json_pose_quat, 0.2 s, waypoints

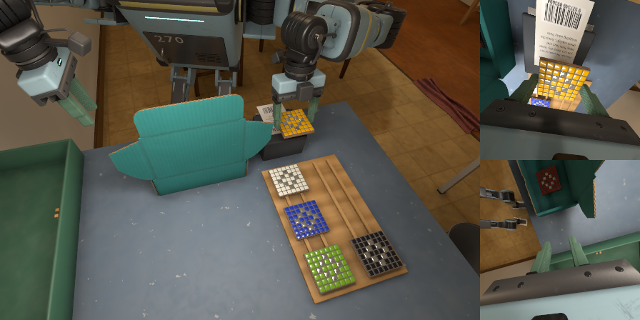R 582 -72 1031, -4 20 -98, 95 30 2, 35. L 444 356 921, 20 8 -98, -37 93 0, 81. Base. Camera 938 259 1404, -59 -5 -81, -10 99 2
{"right": {"position": [0.582, -0.072, 1.031], "rotation": [0.076, -0.589, -0.802, -0.070], "gripper": 0.035}, "left": {"position": [0.444, 0.356, 0.921], "rotation": [0.106, -0.187, 0.976, 0.022], "gripper": 0.081}, "base": [0.000, 0.000, 0.000]}

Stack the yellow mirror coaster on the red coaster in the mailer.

{"right": {"position": [0.583, -0.072, 1.031]}, "left": {"position": [0.442, 0.304, 0.920], "rotation": [0.103, -0.186, 0.977, 0.020], "gripper": 0.075}}
